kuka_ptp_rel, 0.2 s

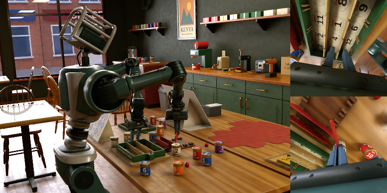R joints 104 12 -126 83 -69 60 9, 489 -49 115, -1 1 -100, 79 -61 -1, 3. L joints 103 0 -123 116 -85 72 20, 279 39 92, 0 30 -95, -100 -1 0, 22. Torso joints 430. Base. Camera -385 -1510 621, 42 89 -18, 90 -44 -4

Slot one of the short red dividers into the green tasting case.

R: PTP_REL {A1 1.98, A2 4.37, A3 -1.13, A4 7.39, A5 -2.20, A6 -1.52, A7 10.46}
R: GRIP(0.0)
L: PTP_REL {A1 2.97, A2 8.85, A3 -1.41, A4 4.09, A5 -1.75, A6 -1.85, A7 -4.74}
